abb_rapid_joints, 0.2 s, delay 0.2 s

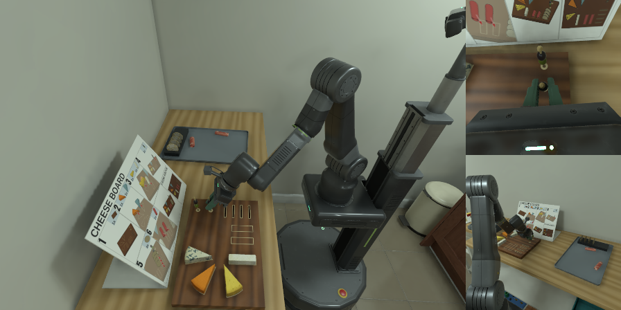R joints -29 35 100 -41 22 60, 598 181 62, 52 1 -86, 5 -100 3, 15. Torso joints 412. Base. Camera 516 774 782, 0 -78 -63, -100 -2 2
MoveAbsJ [-29.1,35.1,99.8,-40.6,22.2,60.5], vmax, fine, tool0;
g_MoveTo 15.2;
Set_torso [411.9];
Set_base [0.0,0.0,0.0];

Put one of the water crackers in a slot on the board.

MoveAbsJ [-29.3,34.3,99.9,-39.9,22.7,59.9], vmax, fine, tool0;
g_MoveTo 33.2;
